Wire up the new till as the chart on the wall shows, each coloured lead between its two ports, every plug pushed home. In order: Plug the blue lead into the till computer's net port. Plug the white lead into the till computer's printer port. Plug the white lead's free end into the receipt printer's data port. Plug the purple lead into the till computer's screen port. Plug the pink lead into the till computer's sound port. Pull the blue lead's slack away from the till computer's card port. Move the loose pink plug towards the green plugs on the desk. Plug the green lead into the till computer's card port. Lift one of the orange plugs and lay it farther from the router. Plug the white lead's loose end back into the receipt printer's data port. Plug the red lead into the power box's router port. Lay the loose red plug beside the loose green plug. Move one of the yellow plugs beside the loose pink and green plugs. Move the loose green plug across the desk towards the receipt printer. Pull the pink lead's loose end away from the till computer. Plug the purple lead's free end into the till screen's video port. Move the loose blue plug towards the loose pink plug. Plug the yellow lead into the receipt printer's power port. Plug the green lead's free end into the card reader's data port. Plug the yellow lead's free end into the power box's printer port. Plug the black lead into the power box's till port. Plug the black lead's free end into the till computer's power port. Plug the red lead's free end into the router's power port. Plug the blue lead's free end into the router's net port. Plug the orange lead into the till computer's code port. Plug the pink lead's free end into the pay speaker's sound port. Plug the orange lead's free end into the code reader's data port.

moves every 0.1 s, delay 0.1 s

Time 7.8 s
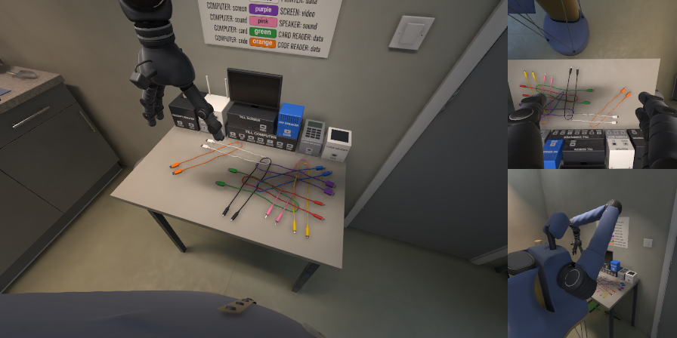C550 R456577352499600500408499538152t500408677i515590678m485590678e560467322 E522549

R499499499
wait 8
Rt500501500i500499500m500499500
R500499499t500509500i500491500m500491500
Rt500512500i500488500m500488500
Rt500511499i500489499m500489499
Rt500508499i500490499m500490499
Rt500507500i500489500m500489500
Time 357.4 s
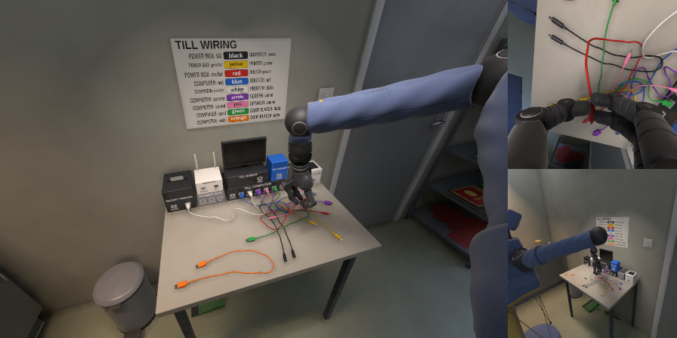C533 R539639406512599510442499581001t500486659i515506660m485513661e620516361 E483532

R448497499499475501500t500514491i500489493e466495517
R447499499500475500500e465497517
R448501499500475501500e465499516
R447502499500475501500e464499515
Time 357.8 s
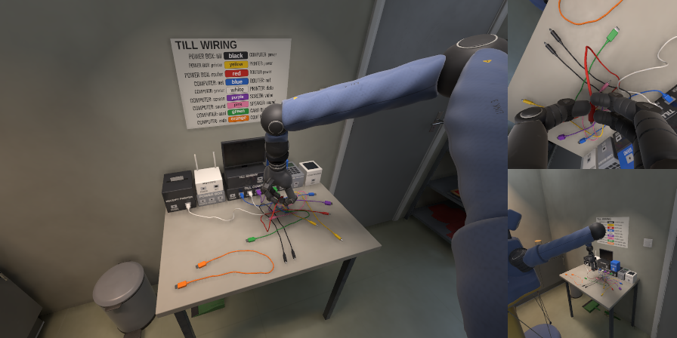C533 R518639407509599513417500555001t500486659i515506660m485513661e604513368 E483532

R447502500500475501500e464500514
R447504501501475501500e465506514
R449507503501477501500e468513515
R451511504500478501500
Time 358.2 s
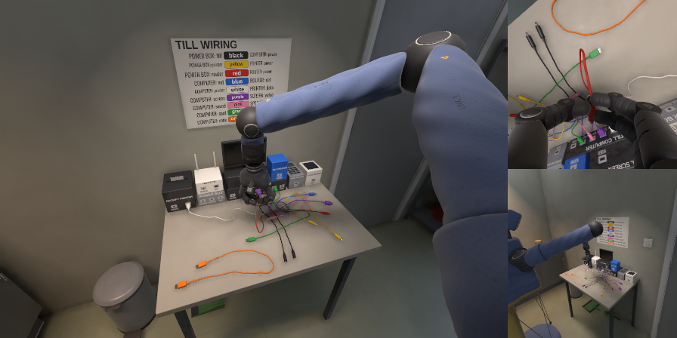C533 R495641408503599515402500521001t500486659i515506660m485513661e587514375 E483532

R452516506500479501500
R452520507500480501500
R454521509501482501500e462515511
R454521510501483501500e461513509
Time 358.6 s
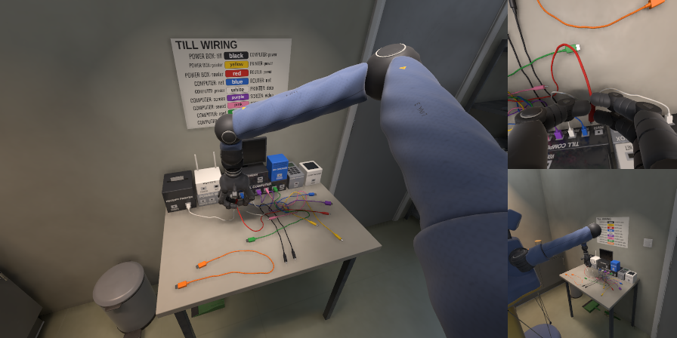C533 R476649411499599514400500491001t500486659i515506660m485513661e571520380 E483532

R456522514501487501500
R461524518500491501500
R469524522
R477524524
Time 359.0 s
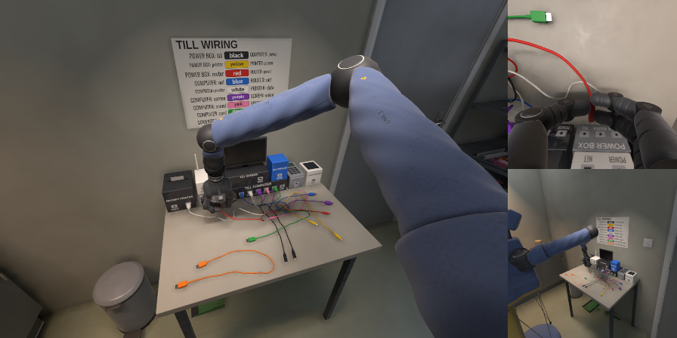C533 R458659418496599513403500474001t500486659i515506660m485513661e554527384 E483532

R485520523e481519504
R490515519e487515503
R495509513e493511502
R498505508501501501500e497507501
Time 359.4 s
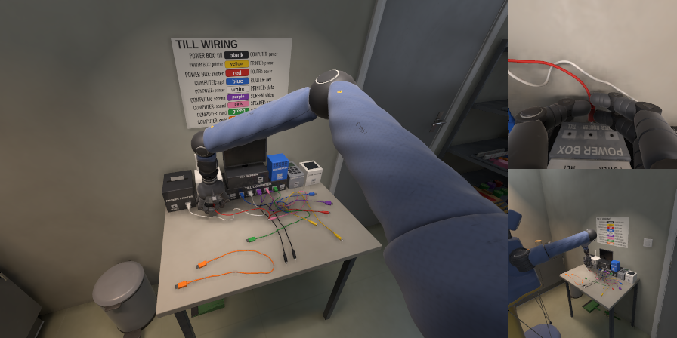C533 R452667427496599513403499474001t500486659i515506660m485513661e548533385 E483532

Rt500512493i500491495m500489494
Rt500511493
R499498499501500500500
R499499499
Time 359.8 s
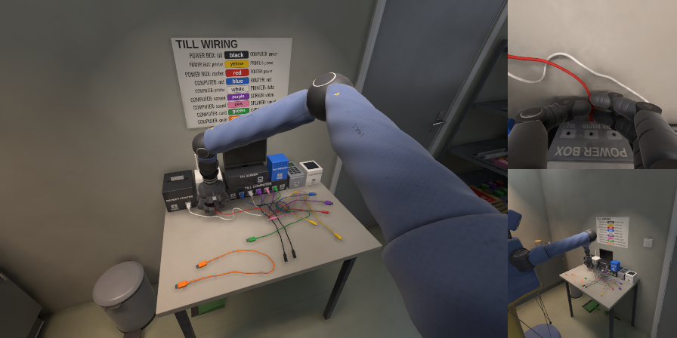C533 R452668429495599514403499475001t500486659i515506660m485513661e547533385 E483532

hold
hold
hold
R499498501500501500500
R498498504500502500500
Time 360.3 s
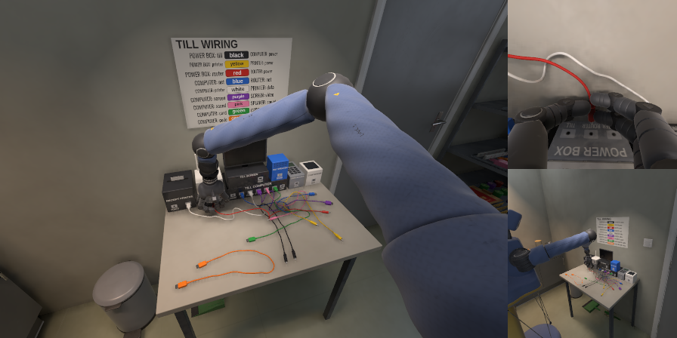C533 R452668429495599514403499475001t500486659i515506660m485513661e547533385 E483532

R496499508500503500500
R495499510500503500500
R496498509500503500500
R497498508
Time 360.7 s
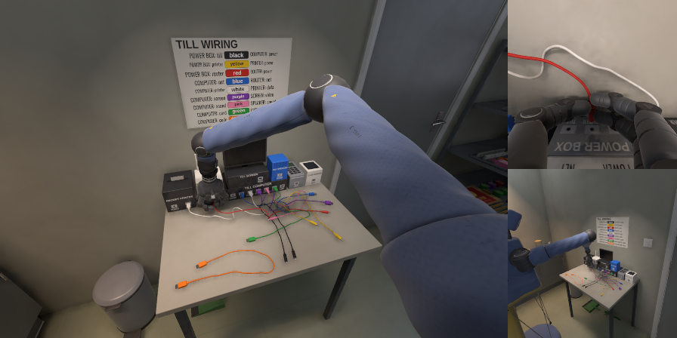C533 R450668433496599514402499478001t500486659i515506660m485513661e545534385 E483532

R497498507
R497498507
R497498507
R497498508t500512492m500488493
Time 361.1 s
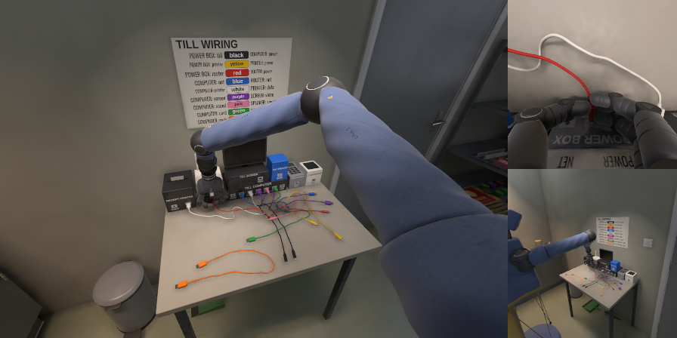C533 R450668436496599514402499479001t500486659i515506660m485513661e543535385 E483532

R497498508t500514492i500489494m500487493
R498498507t500515491i500488493m500486492
hold
hold
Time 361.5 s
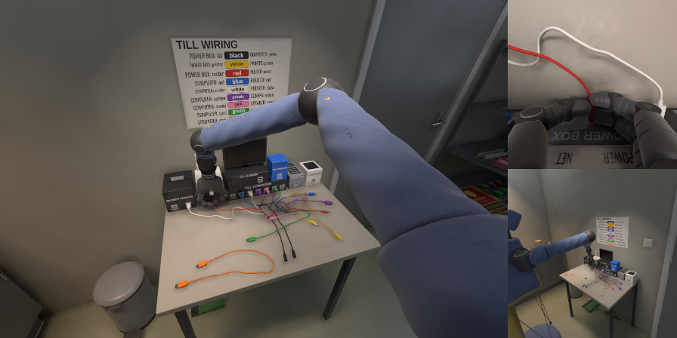C533 R449668437496599514402499479001t500486659i515505660m485513661e542536386 E483532

R500498501i500489493
R500498499t500510493i500494495m500491494
Rt500501498i500505498m500499497
R500498498t500494501i500512500m500505499
R500495497t500492501i500513500m500506499
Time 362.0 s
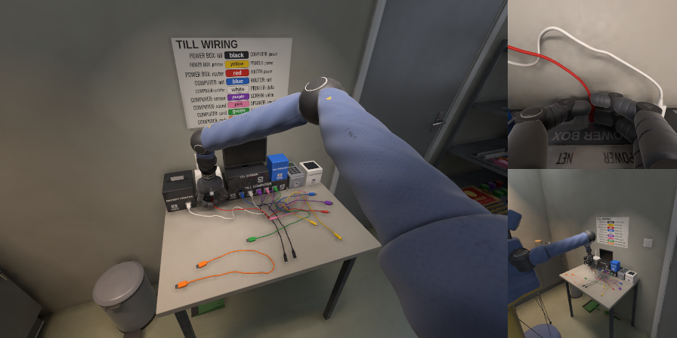C533 R449668437496599514402499479003t500486658i515509659m485514660e543536385 E483532

R501492494t500492501i500510501m500506500
R503488489t500497499i500504500m500503500
R505484485t500499499e506490499
R509477483e511482497
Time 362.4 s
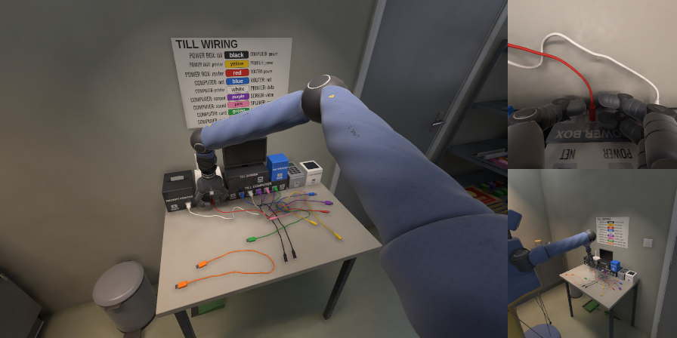C533 R450665434496599514402499480018t500479659i515519660m485520660e546532385 E483532

R514470484499499499500i500501500m500501500e518480496
R523465489499498499500e526479495
R532462496499497499500t500499500i500502500
R542466502498495499500m500501500
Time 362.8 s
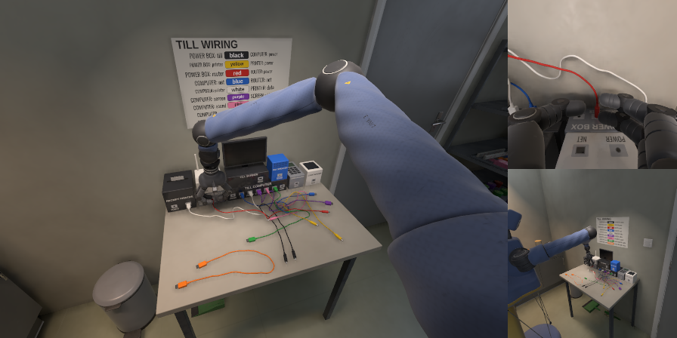C533 R458652429496599514403499478019t500478658i515520660m485520660e558522382 E483532

R549472506497495499500
R556480510497494499500e545488491
R560486510498494499500e545490490
R560488510498494499500e545493489
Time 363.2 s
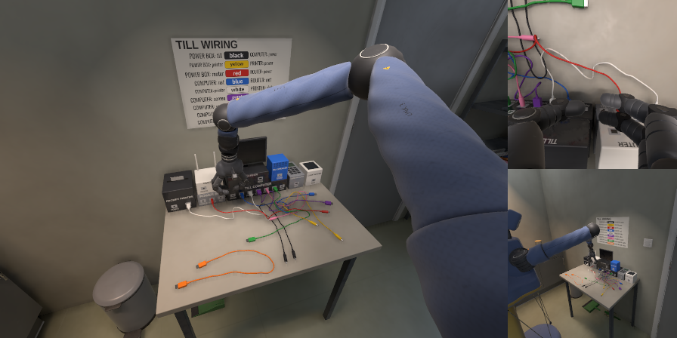C533 R479642432495599511405499470021t500478658i515521660m485521660e577515378 E483532

R561488509498494498500e544496488
R560489509498493498500e543503489
R560489510498493498500e545512490
R560488510498494498500
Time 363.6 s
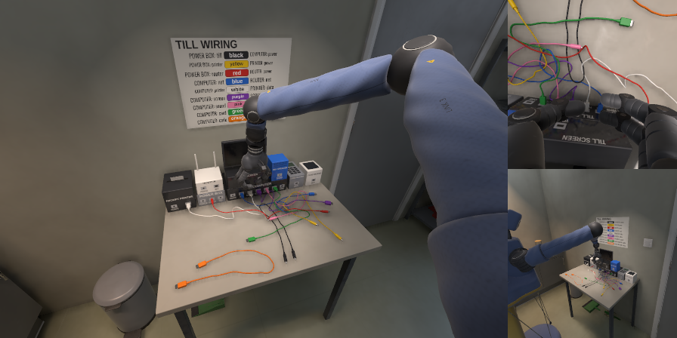C533 R505638436496600508408500461021t500478658i515521660m485521660e598516372 E483532

R555489508498495498500
R546488507498496498500
R535490505499497499500e517498491
R522492503500498499500
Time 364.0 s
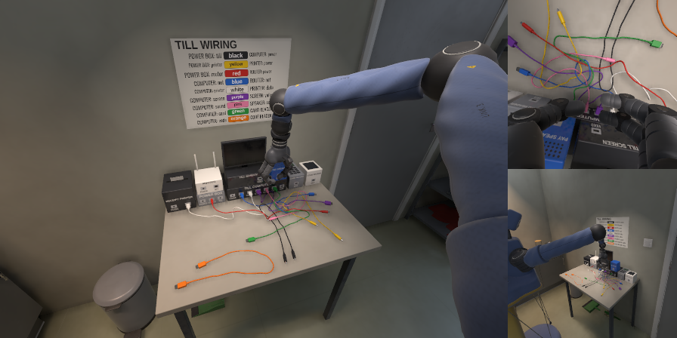C533 R527634439497600505411500454021t500478658i515521660m485521660e610516366 E483532

R512494501500498499500
hold
hold
hold
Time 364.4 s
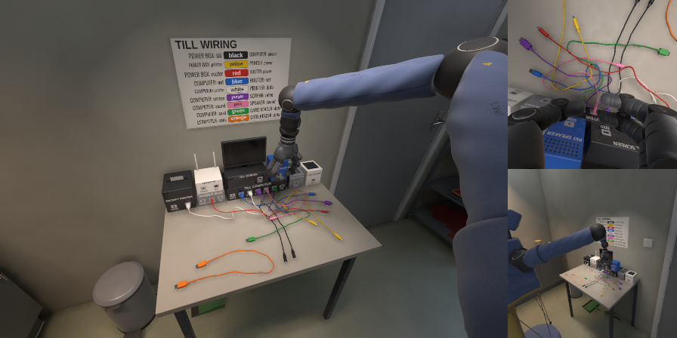C533 R532632440497600505412500452021t500478658i515521660m485521660e611515365 E483532

R500498499
hold
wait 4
R499498498
hold
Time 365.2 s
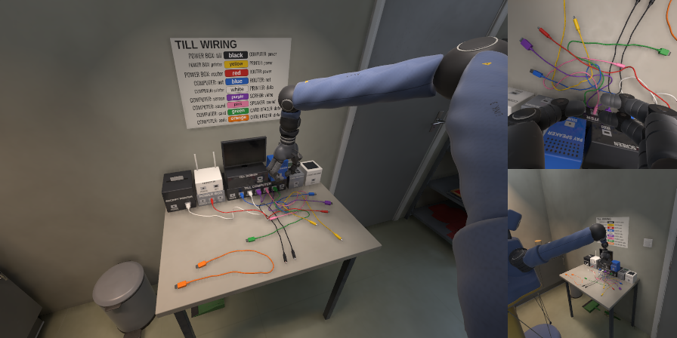C533 R532632440497600505412500452021t500478658i515521660m485521660e611515365 E483532

hold
R499498499
hold
R500498499500501500500i500499500m500499500
R503500498500505500500
R507502496501511500500i500500501
R515505493502521500500t500503499i500499499m500498499
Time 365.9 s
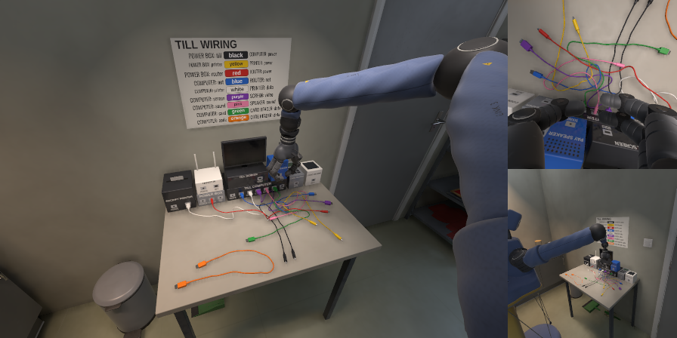C533 R533633440498600505410500457021t500477658i515521660m485520660e613516365 E483532

R522508491502531500500t500503500i500498500m500498500e522513493
R528510490502540500500t500504499i500496499m500497499e523514492
R530511490503546500500t500507497i500493498m500494498e524515491
R531512489503548499500t500501500i500499500m500499500e520516493
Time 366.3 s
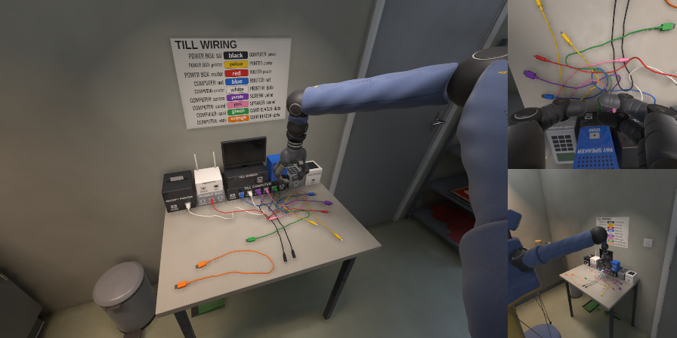C533 R543637437501600509400500504015t500481658i515518659m485518659e623521361 E483532

R531512490503547498500t500498502m500501501e516516495
R530511490503547498500i500503501e511514497
R530511490503547497500i500502501m500502501e508512498
R530511490502548497500t500499500e505511500
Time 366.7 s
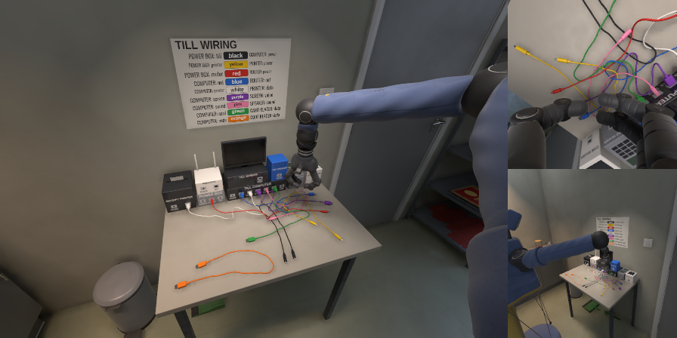C533 R556642433509599510426500568015t500481659i515518659m485518660e629526359 E483532

R530512490502547497500e500500500
R531512490501546496500e498498501
R531511491501544496500e500505501
R530510491500537497500e504510500
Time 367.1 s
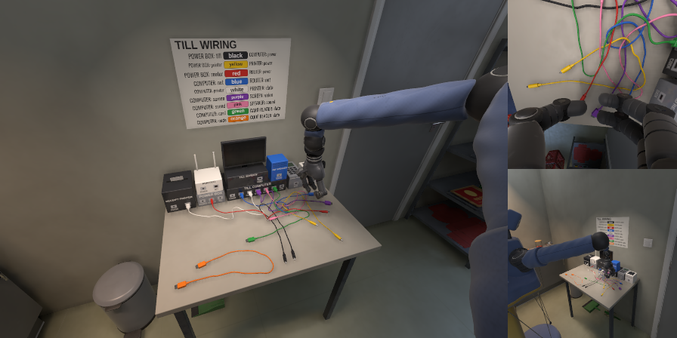C533 R569648429517598503485500599016t500480658i515518660m485518660e630527358 E483532

R526509492500528497500
R519506494500519498500
R510503495500510499500
R503500497
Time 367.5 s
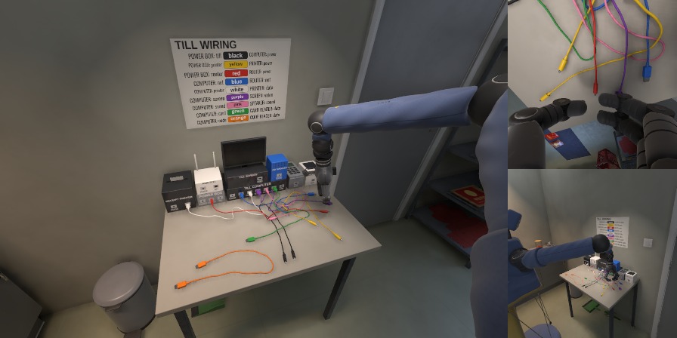C533 R579652426520598496522500597016t500480658i515518660m485518660e632530357 E483532

hold
hold
R500498499
hold
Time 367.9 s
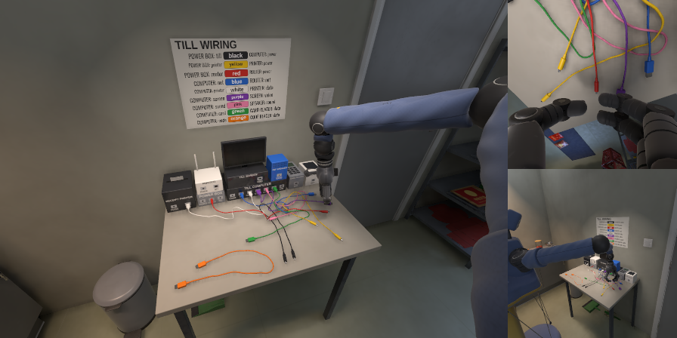C533 R580653426520598495523500597016t500480658i515518660m485518660e633530357 E483532

hold
hold
R499505500500499501500
R499514501500498502500
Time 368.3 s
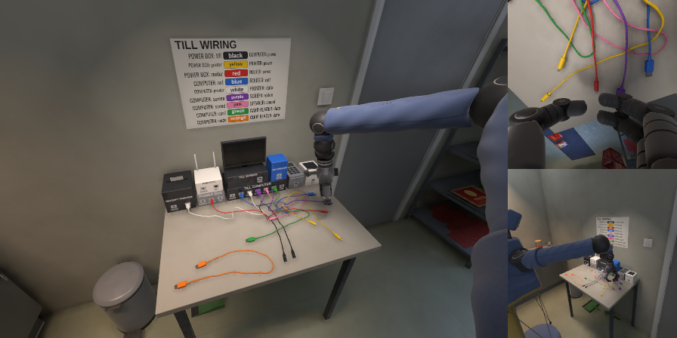C533 R580653426519598495523500597016t500480658i515518660m485518660e633530357 E483532

R500526502501497503500
R500532504501495505500
R500534504501495505500e504518501
R499530503501496504500e501514502
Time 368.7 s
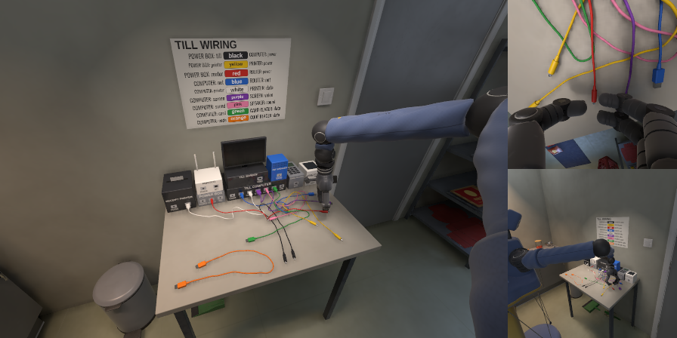C533 R580667428514599496517501599016t500480658i515518660m485518660e634537357 E483532

R498522501
R498515499
R499509498501500501500
R499505499
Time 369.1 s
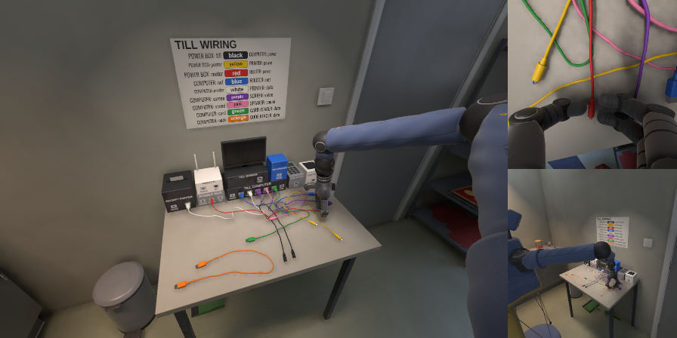C533 R580675428513599497515501599016t500480658i515518660m485518660e634541358 E483532

R500501499
hold
Rt500505500i500496500m500496500
Ri500495500m500495500
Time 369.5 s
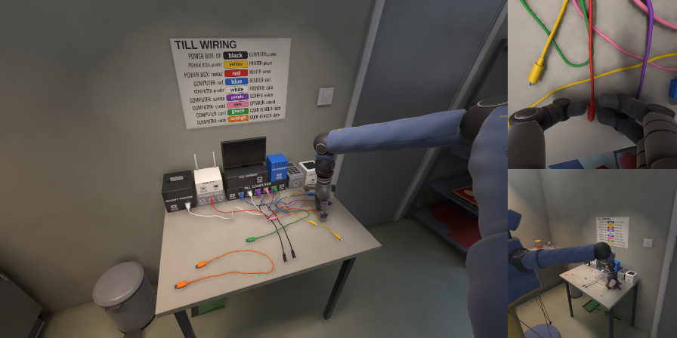C533 R580675428512599498515500599014t500481658i515518660m485518660e634541358 E483532

Rt500505500m500495500
Rt500504500i500495500m500495500
Rt500498500i500495500m500495500
Rm500500499
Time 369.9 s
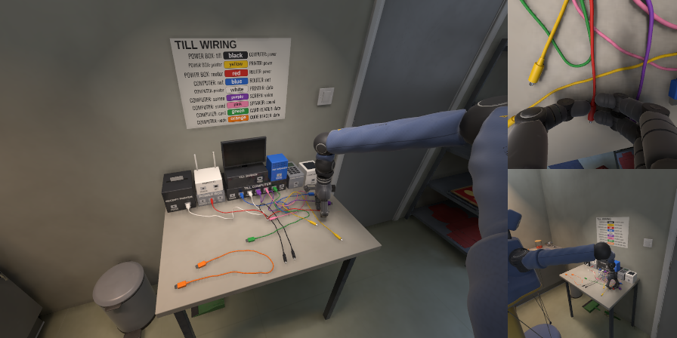C533 R580675428512599498515500599004t500485659i515512660m485512661e634541358 E483532

Ri500495500m500501500
Ri500495500
Ri500495500m500501500
Ri500495500
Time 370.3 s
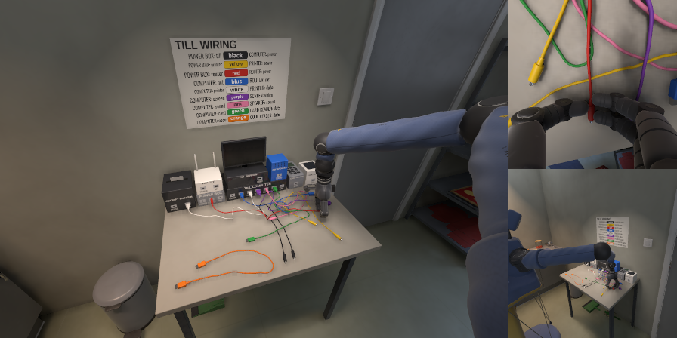C533 R580675428512599498515500599005t500482659i515507660m485513660e634541358 E483532

Rt500503499i500499499m500498499
Rt500505499i500499499m500497499
Rt500506498i500498498m500496498
Rm500496498
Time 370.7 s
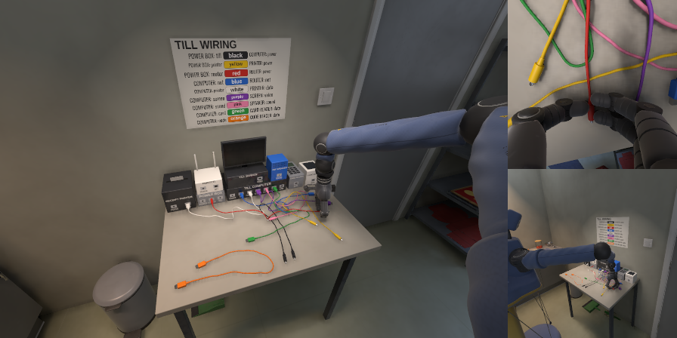C533 R580675428512599498515501599003t500484658i515507660m485513660e634541358 E483532

hold
hold
R499496499
R499492499t500505498i500496498m500496498
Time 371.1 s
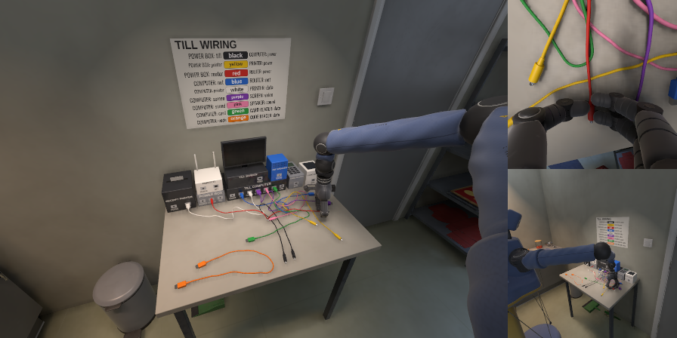C533 R580675428512599498515501599003t500484658i515507660m485512660e634541358 E483532

R498483498501501500500m500495498
R497474496501502500500t500506497i500495497
R494465494500502500500i500494497m500494498e502486496
R491459493e498483498
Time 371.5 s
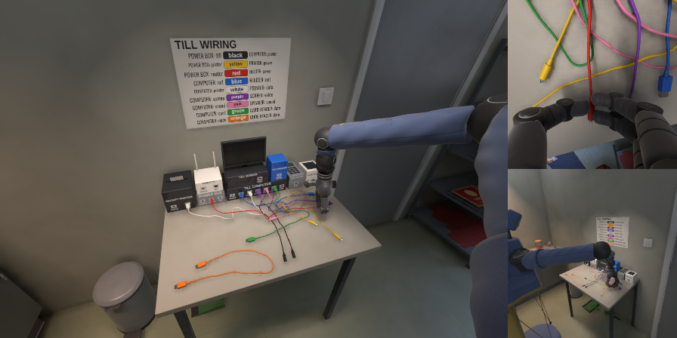C533 R579666427512599498517500598003t500485659i515507661m485512660e636537356 E483532

R483456496500497500500t500508496i500493496m500494497e496482499
R477456497500491499500e491481502
R470458500500483499500t500509495i500492496m500493496e485479506
R465461503499477500500e480479509
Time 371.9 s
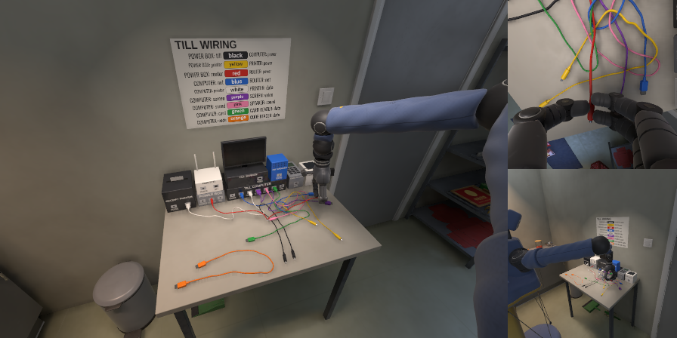C533 R570648427512599501504499600002t500485659i515507661m485512660e633528356 E483532

R463462504499474500500e479479509
R463463504500473500500t500511494i500491495m500491495e475472508
R461465503500471500500e472465506
R460470502500469500500e472470506
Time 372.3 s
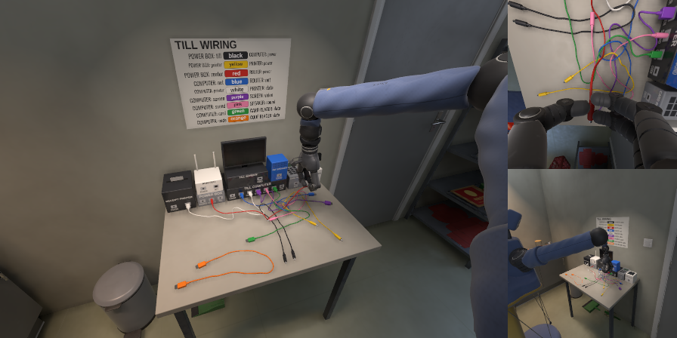C533 R554633429511599505465499594002t500485659i515507661m485512660e623516358 E483532

R457477500499464500500t500512493i500490494m500490495e475480507
R455483499500461501500e477488508
R452488498500458501500e478491508
R451491497500456501500t500513492i500489493m500489494e480498510
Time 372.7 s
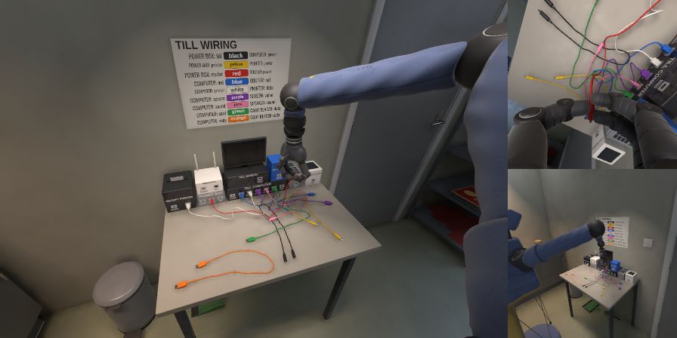C533 R535626430507599510420500560002t500485659i515507661m485512661e613507361 E483532

R450492496500455501500e480499510
R451494496500454501500t500514491i500488493m500488493e478497509
R451497495500454501500e476496509
R452502495500455501500t500515490i500487492m500487493e475498510
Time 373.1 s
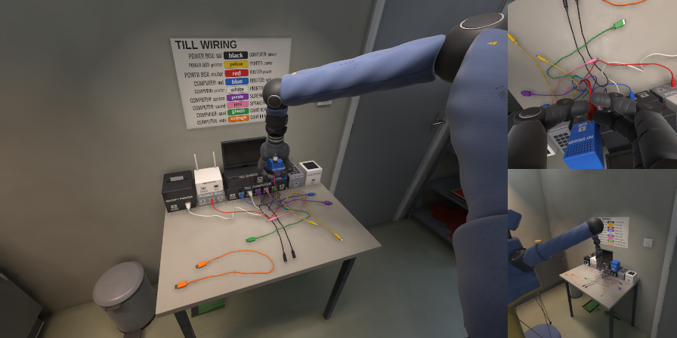C533 R514624429500599512400500498002t500485659i515506661m485512661e603505365 E483532

R454509495500455501500e478508513
R455514494500455501500e477512514
R456517494500455501500e473510513
R455517494500456501500e469506512
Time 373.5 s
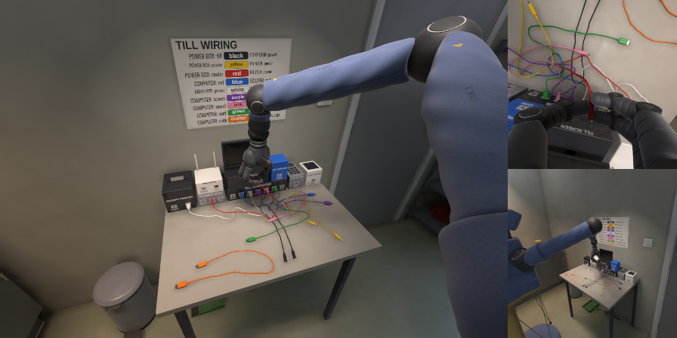C533 R495630427493599509423500436002t500485659i515506661m485511661e591506371 E483532

R455518493500456501500e471519516
R456520493500456501500e471523517
R460525493500459502500e467518514
R461529492500461502500
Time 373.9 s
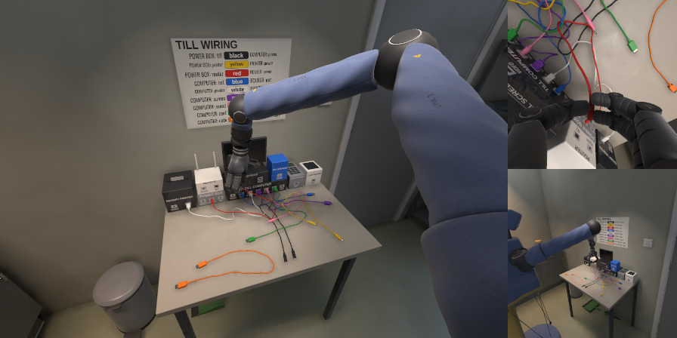C533 R477640425489599502476499403002t500485659i515506661m485511661e577512377 E483532

R464532491500463501500
R467534490500464501500e465524512
R475532485501464501500e474527511
R485528479501463501500e480518507
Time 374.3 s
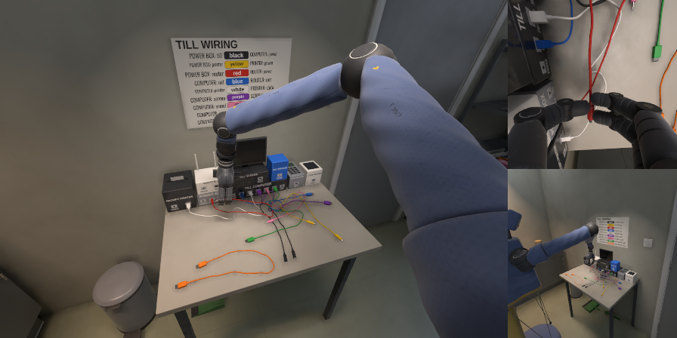C533 R464654420489599495529499404002t500485659i515506661m485511661e563520381 E483532

R496521473500462501500e492512504
R507516469500465501500e503512503
R516514471500471501500e511510502
R521513475500477500500e517513502
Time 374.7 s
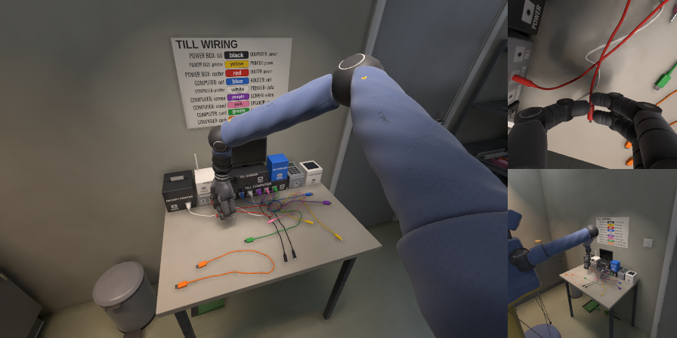C533 R465662409492599491572500430002t500485659i515506661m485511661e563523382 E483532

R523513479500483500500e521520503
R523514483500486500500
R520513487500489500500
R516514488499492500500
